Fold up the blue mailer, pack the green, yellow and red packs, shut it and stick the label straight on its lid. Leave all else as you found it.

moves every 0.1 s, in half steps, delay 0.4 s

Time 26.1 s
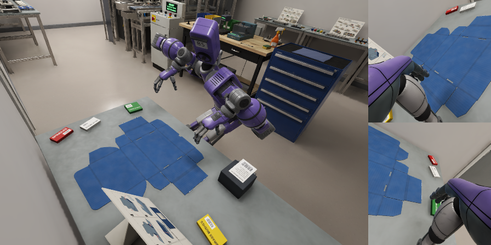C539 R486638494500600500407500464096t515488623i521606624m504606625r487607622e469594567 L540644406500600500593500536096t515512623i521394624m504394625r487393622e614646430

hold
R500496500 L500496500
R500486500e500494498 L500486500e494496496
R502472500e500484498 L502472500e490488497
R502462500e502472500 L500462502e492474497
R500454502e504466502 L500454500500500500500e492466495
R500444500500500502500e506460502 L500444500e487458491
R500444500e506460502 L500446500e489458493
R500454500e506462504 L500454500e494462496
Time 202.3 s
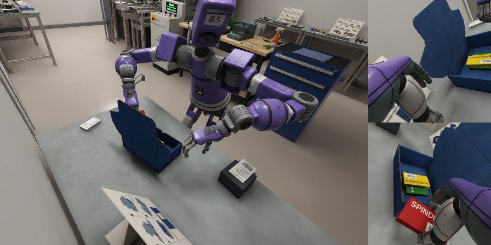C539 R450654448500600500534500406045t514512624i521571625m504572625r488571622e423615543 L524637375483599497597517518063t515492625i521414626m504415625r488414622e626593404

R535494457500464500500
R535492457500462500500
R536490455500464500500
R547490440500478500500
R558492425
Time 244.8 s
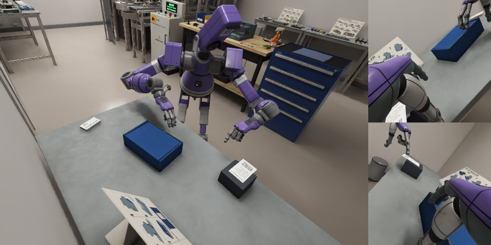C539 R495659446517594470547465419085t515496625i521592626m504598625r487598622e424647529 L578656414471595484584533543056t515501624i515403625m506457575r490460566e631652490

Rt500512500i500495500m500488500r500488500 L556504473482488528500t500488500i500512500
Rt500510500i500495500m500495500r500495500 L554504474484488527500t500488500i500512500
Rt500502500i500496500m500495500r500495500 L552506474484488527500t500489500i500511500
Rt500503500 L546510468482488528500t500491500i500505500
Rt500503499i500497499 L535516463484488525500t500491500i500504500
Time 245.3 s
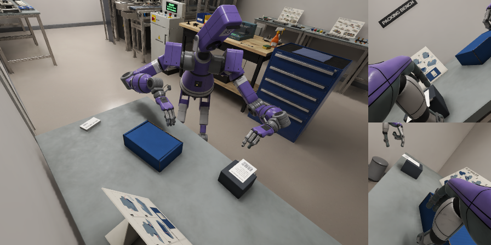C539 R495659446517594470547465419050t515513625i521577626m504579625r487580621e424647529 L593656406451580465567560543038t515492624i515423625m506457575r490460566e633659498

Rt500501500i500499500 L507530461489492517500t500497500i500501500
Rt500501500 L479536464495496506500t501497499i501508498m500500499r500500499
Ri500501500 L478526476t500499500i500501500m500499500
Lt500496500
Lm500500501
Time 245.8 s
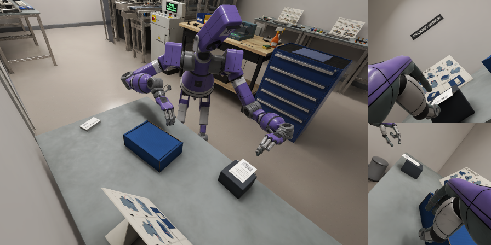C539 R495659446517594470547465419036t515521624i521572625m504573625r487573621e424647529 L604658397438559448545581538016t515476624i515434625m506457574r490460566e628664498

Li500502500
L498500500t501491498i502510497m500500498r500500499
Lt500499500i500499500m500500499r500500501
L500500500500500502500r500500501
Lm500500501
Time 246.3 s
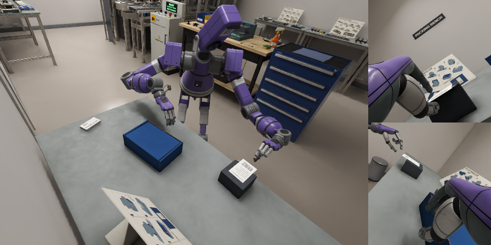C539 R496659446517594470547465419036t515521624i521573625m504572625r487573621e424647529 L601662393438558447544582537012t515473624i515436625m506456575r490460565e623664494

hold
hold
L479508484
L461516469
L461512469
L472504476
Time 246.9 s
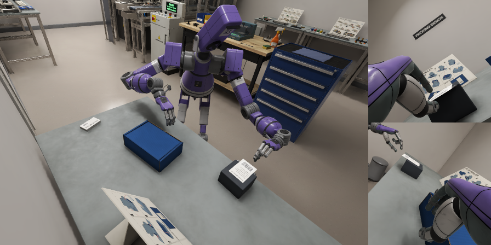C539 R495660446517594470547465419036t515521624i521573625m504572625r487573621e424647529 L601662393438557447543582537011t515471624i515435625m506456574r490460566e623664494

L481502484
L485500487
hold
L498500498
Lt500497500i500502500
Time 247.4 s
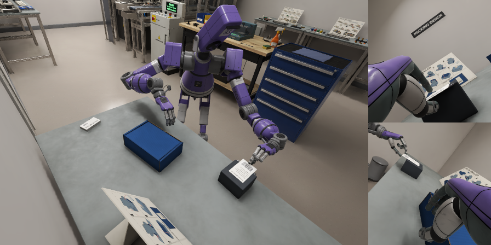C539 R495660446517594470547465419036t515521624i521573625m504572625r487573621e424647529 L594665387438557447543582537011t515471624i515435625m506456574r490460566e618663489

Lt500495500i500505500
hold
Lt500496500i500505500
Lt500496500i501505500
Li501505500
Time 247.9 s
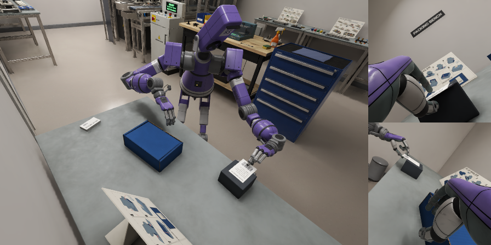C539 R496659446517594470547465419036t515521624i521573625m504572625r487573621e424647529 L591665385438557447543582537009t515470624i515436625m506456574r490460566e616662488

Lt500496500i501505500
Lt500496500i501505500
Lt500496500i500501500
Lt500491497i501510496m500500499r500500499
Lt502482492i503520490m500500497r500500497
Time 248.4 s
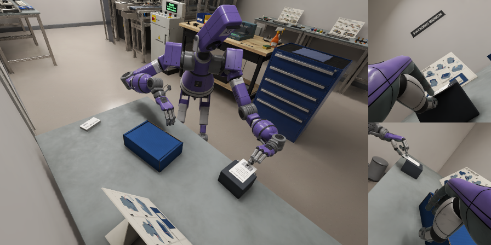C539 R495660446517594470547465419036t515521624i521573625m504572625r487573621e424647529 L591665385438557447543582537000t515464624i516444626m506456574r490460566e616662488

Lt503475488i506529485
L500502500t503478489m500500497r500500497
L504498506t502479490m500500497r500500497
L511490509m500500497
L521476516m500500497r500500497
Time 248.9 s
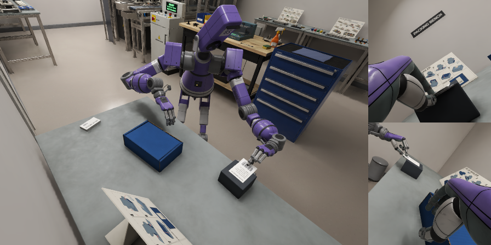C539 R495660446517594470547465419036t515521624i521573625m504572625r487573621e424647529 L592664385438557446543582537000t516458623i518446625m506456572r490460564e616662488

L532460525m500500497r500499497
L539444533
L547428538m500500497r500499497
L552422544
L550422542
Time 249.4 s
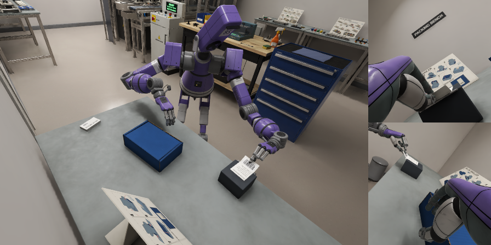C539 R495660446517594470547465419036t515521624i521573625m504572625r487573621e424647529 L594660387438557447543582537000t515458623i517449625m506456568r490460560e618662489

L530452526t504479490m500499498r500499499
L509486507
hold
hold
R465486489506492505500 L456498508500496502500
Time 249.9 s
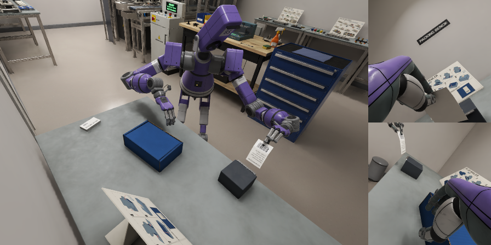C539 R496659446517594470547465419036t515521624i521573625m504572625r487573621e424647529 L607641398438557446543582538000t515458623i517449625m507456564r490458556e629661495

R430472476513486511500 L413496515502494502500e488534527
R413466469515484511500 L395494518504492502500e486534527
R415464471515482511500 L397494520502492504500
R417464471513482511500 L399494520502494504500
R417464471515482513500 L395494518502494504500
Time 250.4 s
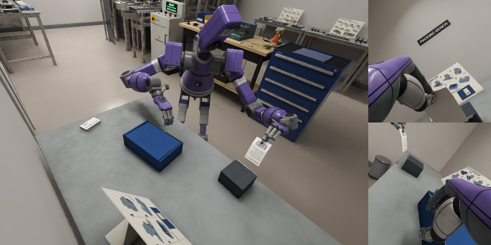C539 R490658445515595474551470419036t515521624i521573625m504572625r487573621e423645529 L601641399438557446542582539000t515458623i517449625m507455563r490458556e629662497

R419468470515482513500 L397494518502492504500
R419468470515482513500 L399496518502492504500
R420468472515482513500 L399494520502492504500e439526495
R424468474513484511500 L397494520504492504500e421530492
R453480484509490507500 L397494518504492504500e411528493
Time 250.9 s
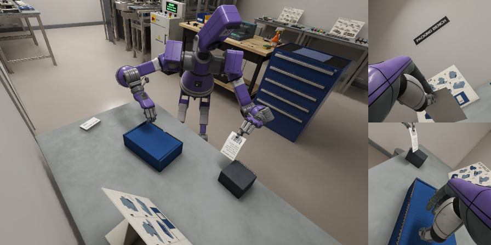C539 R468648437508599489566487426036t515521624i521573625m504572625r487573621e422635522 L572639404441557443537582544000t515458623i517449625m507455563r490458556e624669501

R483494493 L399494518502492504500e409522495
L399494518502492504500e425512494
L399494518502492502500e443502491
L397492518502492502500e447496486
L397494518502492504500e445494486
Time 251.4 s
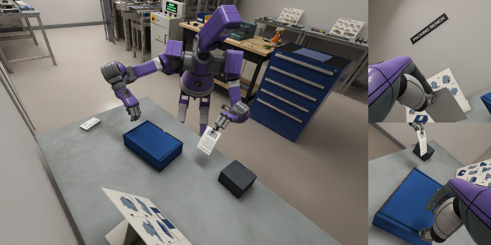C539 R450642431501600501576500436036t515521624i521573625m504572625r487573621e426629508 L544637408443557441531581549000t515458623i517449625m507455563r490458556e606676500

L397496518504492504500t505479490r500499500e443490487
L397494520502494504500e441486485
L397494518502494502500e446480480
L397494518e450474474
L397494518e453468470
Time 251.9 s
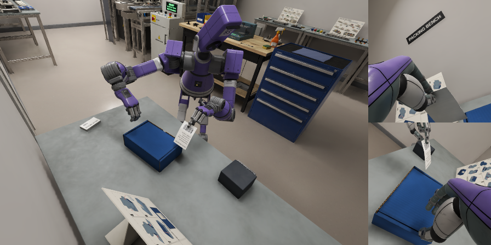C539 R450642431500600501576500435036t515521624i521573625m504572625r487573621e427628508 L517636413446557438524581553000t515458623i517449625m507455563r490458556e589677497

L403498518e460466471
L423514512e474470476
L445530508e489482485
L474524502e497492492
L492508501e500498498
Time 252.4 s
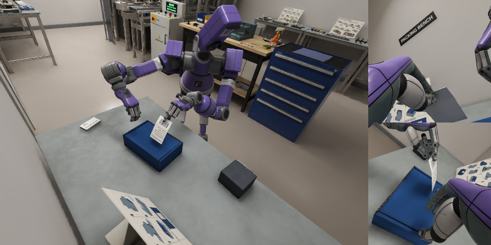C539 R450642431500600500576500435036t515521624i521573625m504572625r487573621e427628508 L489634417448557437522580555000t515458623i517449625m507455563r490457556e575671491

Le502498498
hold
hold
L500512496t506475487i506529483e502502500
L498522494500498502500t507472485i507531480e508502499
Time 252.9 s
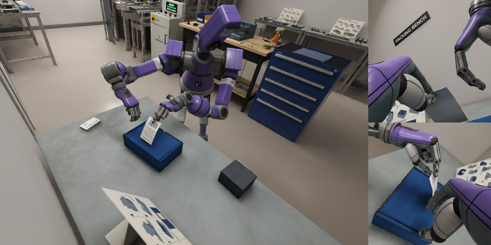C539 R450642431500600500576500435036t515521624i521573625m504572625r487573621e427628508 L479639419448557437522580555000t515458623i517449625m507455563r490457556e571667487

L500528496t507470484i508533479e514500497
L502530502e521498492
L513536515e532508499
R506502498 L522542526502500498500e535520513
R530512479 L520544526506502496500e527520516
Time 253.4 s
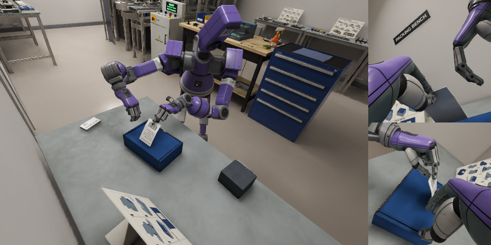C539 R450642431500600500576500435036t515521624i521573625m504572625r487573621e427628508 L478641418447557437520581555000t515458623i517449625m507455563r490457556e572667487

R557526459 L513544517509500493500e519514511
R570532448 L506542505509500493500
R572532448 L500536502507500493500
R568538452 L500522500
R561548457
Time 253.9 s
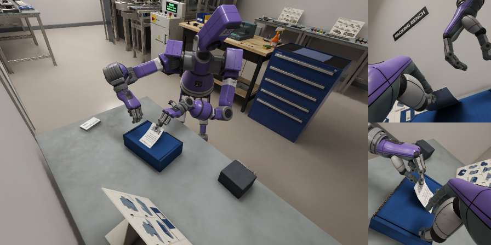C539 R455643428501600500576500435036t515521624i521573625m504572625r487573621e428629507 L482652423449560438522579557000t515458623i517449625m507455563r490457556e579670489

R544554470
R527554484
R513548493498500500500
R504532498 Lt505477489i505526486
R500522500 L498498500t502492497i502509496
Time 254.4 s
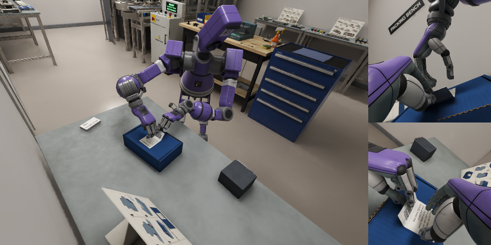C539 R472654416500600501576500435036t515521624i521573625m504572625r487573621e438634496 L483659423451564441525575561000t515458623i517449625m507455563r490457556e580672490

L498494498t500500499i500499500
Lt500501500i499499500
L500494500t500501500i499498500
L500494502t500501500i499497500
Rm501502501 L502496504t501503499i499494500m500500502r500501501
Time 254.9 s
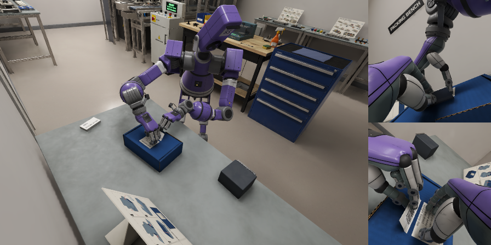C539 R475661414500600499576500435037t515520624i521572625m504572625r487573621e440638495 L483659423451564441525575561000t515459623i517449625m507455563r490457556e580672490

Rt499502500 L507496509t501504500i499493501m500499504r500501505
Rt499503500 L513494515t502503500m500500505r500503507
Rm500502501 L516492521t502501500i500496501m500502507r500502507
L516492521i500498500r500501505
Rt497502500i499500501 L516490523
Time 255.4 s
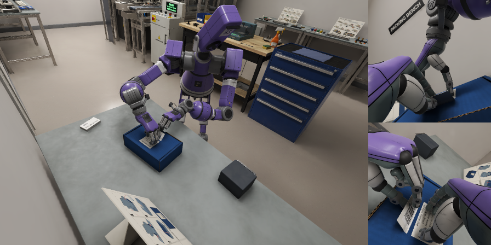C539 R475661414500600500576500435037t516520624i521572625m504572625r487573621e440638495 L483658424451564441525575561002t514467624i516444625m507455564r490457557e580671490

R494518500t496501500m499502501 L522486520502502500500t501497499m500500502r500500502
R494506500t495500501m499503502 L545468510502514494500t501496499m500500502e564474471
R492494497t495499500 L570446498499526488500m500500502e606442443
R478488476t496498500 L587442481499532486500t499494498e625416438
R462496457t499498500m500499499 L587450465499532486500t499493498e626400448
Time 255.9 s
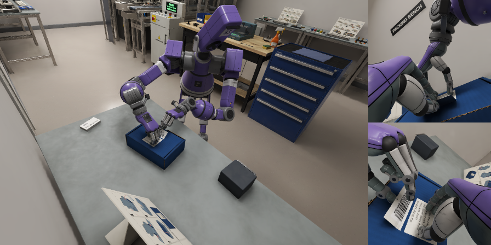C539 R476661414501600500576499435034t518523624i521572625m505572625r487573621e440638495 L487657428451564441525575561009t515472625i516439625m507457572r490459565e583673491

R473512466t502498500 L584458451499532486500t498496499
R491530489i501500499 L582460449501532486500t498497499
R498524500m500499500 L575464454501528488500t497498499
Rt501500500 L563468461499522490500
R500496500 L557472463499520492500t498498500
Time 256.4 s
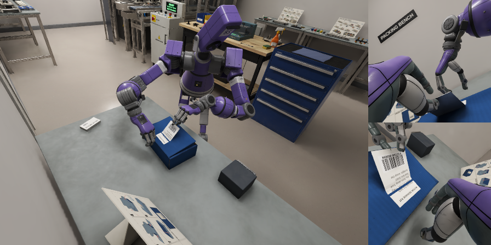C539 R470660408501600500576500435036t512522624i520572626m504574626r487573621e443634491 L505645425445569453547572551005t517467624i516439625m507457574r490460566e608658481

R500486500 L538480473
R504474506 L519490486
R522478528 Lt500501501
R545488555 L500500500t501502501
R556496568
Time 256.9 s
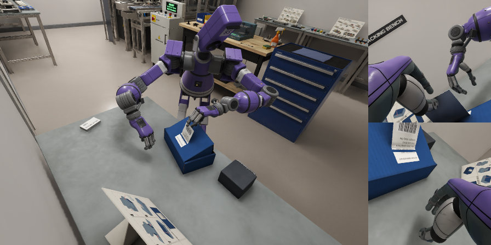C539 R470663408500600500576500435037t515521624i521572625m504572626r487573621e444635491 L522637415443574464563567539004t515467624i516439625m507457574r490460566e629625476

R553500564e473516536 Lt501503500i499498500
R533516541 Lt500508500i499492500
R511532515 Lt500513500i499487500
R500526500 Lt500517500i500483500
R500508498 Lt500518500i500483500
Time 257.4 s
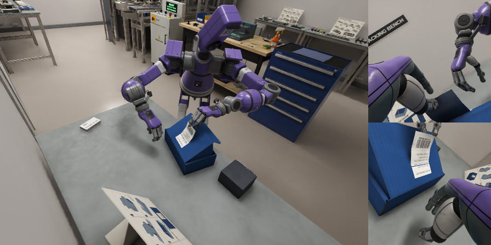C539 R479659419500600499576500435037t515521624i521572625m504572626r487573621e439638497 L523637414443574465563567539005t515467625i516439625m507457574r490460566e631621476

R500476500 Li500488500
R498450502500502500500t500497500i500503500m500503500r500503500
R485434513498510498500t500492500i500508500m500509500r500508500
R468428529494520496500t500488500i500512500m500513500r500512500
R451438544492526495500t500490500r500510500
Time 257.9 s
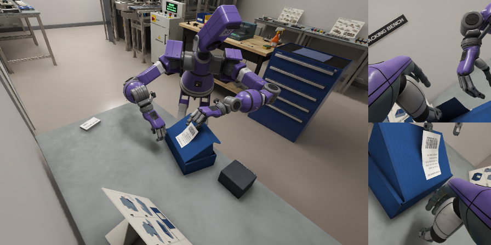C539 R482663423500600500576500435037t515521624i521572625m504572626r487573621e437641501 L523637414443574465563567539036t515488625i515418626m507457574r490460566e631621476

R442452553492526495500
R439464559494526495500
R437468561494526495500
R437470561494524495500
R437470561493524493500
